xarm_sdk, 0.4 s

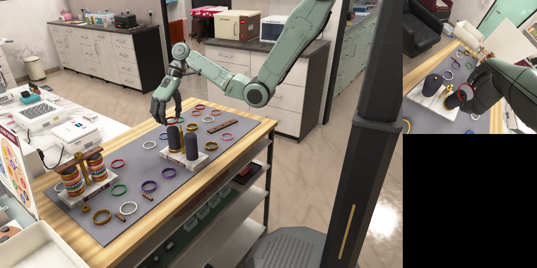R 585 146 193, 0 0 -100, 16 99 0, 54, tips 20 17 148, 27 91 150, 5 90 150, -16 85 146. Base. Camera -92 942 723, 48 -71 -51, -85 -52 -7
arm.set_servo_cartesian([584.7, 145.7, 192.8, -179.8, 0.2, 170.8])
arm.set_gripper_position(399)
arm.move_thumb(19.8, 17.4, 148.5)
arm.move_index(27.2, 91.3, 150.3)
arm.move_middle(5.3, 89.8, 150.2)
arm.move_ring(-16.0, 84.5, 145.6)
base.move(0.0, 0.0, 0.0)

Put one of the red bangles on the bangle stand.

arm.set_servo_cartesian([586.8, 144.9, 177.6, -180.7, 0.8, 170.7])
arm.set_gripper_position(290)
arm.move_thumb(19.9, 21.4, 148.1)
arm.move_index(27.1, 88.8, 150.1)
arm.move_middle(5.4, 88.4, 150.0)
arm.move_ring(-16.0, 84.9, 145.6)
